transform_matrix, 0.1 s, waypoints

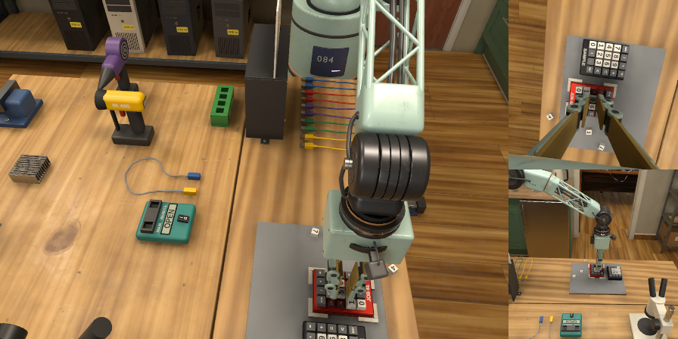R 1049 -12 70, 0 0 -100, 0 -100 0, 19. Base. Camera 1409 -147 790, -66 -6 -75, -10 100 0
matrix: 1.000 0.002 0.004 1.049 0.002 -1.000 0.000 -0.012 0.004 0.000 -1.000 0.070; gripper: 0.019
base: 0.000 0.000 0.000

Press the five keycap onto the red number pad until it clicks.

matrix: 1.000 -0.013 0.001 1.049 -0.013 -1.000 0.000 -0.012 0.001 0.000 -1.000 0.073; gripper: 0.000
